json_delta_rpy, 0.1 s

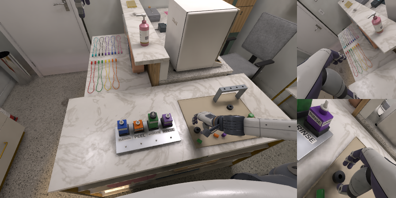R 390 -347 50, 0 0 -100, 99 17 0, 46, tips 15 16 125, 24 77 125, 7 77 125, -10 41 66, -22 39 59. L 620 80 560, 0 0 -100, -100 0 0, 96, tips 15 12 123, 21 -106 124, 4 -106 125, -13 -107 122, -28 -104 102. Base. Camera 125 -16 688, 62 -13 -77, -20 -98 0

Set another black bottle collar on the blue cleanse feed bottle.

{}
